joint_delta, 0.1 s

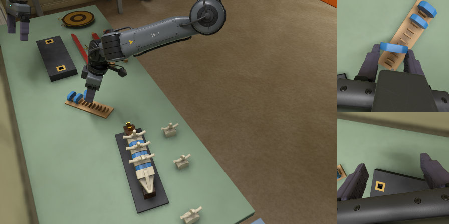R joints -32 11 26 124 -58 -57 -123, 302 -362 210, 41 0 -91, -16 -98 -7, 94. L joints 22 31 -68 95 -38 -44 49, 341 37 103, 18 -32 -93, -86 -51 1, 46. Torso joints 786. Base. Camera 849 683 809, -59 -36 -72, -52 85 0

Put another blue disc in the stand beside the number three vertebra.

R500501501501497499503500 L466528547552507421641486 B500500500
